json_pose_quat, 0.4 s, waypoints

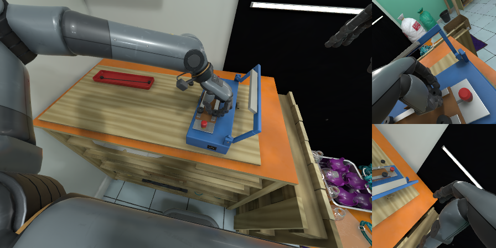R 522 -303 320, 0 0 -100, 97 26 0, 96, tips 17 -13 122, 29 106 123, 6 107 125, -18 107 121. L 470 -21 112, 1 0 -100, 2 100 0, 15, tips 18 -30 123, 25 -61 124, 6 -62 124, -14 -43 56. Base. Camera 123 15 481, 59 12 -80, 19 -98 0
{"right": {"position": [0.522, -0.303, 0.320], "rotation": [0.000, 0.609, 0.793, -0.002], "gripper": 0.096, "thumb": [0.017, -0.013, 0.122], "index": [0.029, 0.106, 0.123], "middle": [0.006, 0.107, 0.125], "ring": [-0.018, 0.107, 0.121]}, "left": {"position": [0.470, -0.021, 0.112], "rotation": [0.004, 0.009, 1.000, 0.001], "gripper": 0.015, "thumb": [0.018, -0.030, 0.123], "index": [0.025, -0.061, 0.124], "middle": [0.006, -0.062, 0.124], "ring": [-0.014, -0.043, 0.056]}, "base": [0.000, 0.000, 0.000]}

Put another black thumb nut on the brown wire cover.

{"right": {"rotation": [0.001, 0.612, 0.791, -0.003], "index": [0.029, 0.106, 0.124]}, "left": {"position": [0.471, -0.020, 0.113], "rotation": [0.001, 0.419, 0.908, 0.001], "gripper": 0.000, "thumb": [0.020, -0.055, 0.114], "index": [0.024, -0.049, 0.120], "middle": [0.006, -0.051, 0.119], "ring": [-0.013, -0.042, 0.056]}, "base": [0.000, 0.000, -0.001]}
